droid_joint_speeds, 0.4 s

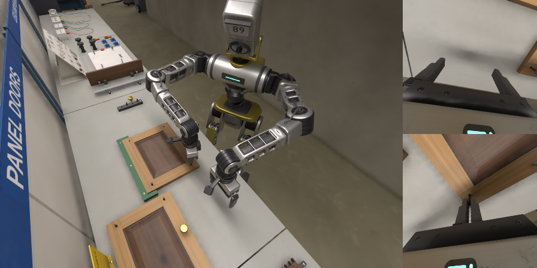R joints 95 15 -105 84 -84 77 -64, 464 -25 63, 0 0 -100, -74 -68 0, 6. L joints 102 25 -113 65 -72 80 8, 565 180 113, 0 0 -100, -46 -89 0, 110. Torso joints 412. Base. Camera 915 278 825, -59 -33 -73, -50 87 1

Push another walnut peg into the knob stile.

[-0.04, 0.00, -0.02, -0.01, -0.03, -0.03, 0.00, 1.00, 0.00, 0.00, 0.00, 0.00, 0.00, 0.00, 0.00, 0.00, 0.000, 0.000, 0.000, 0.000]
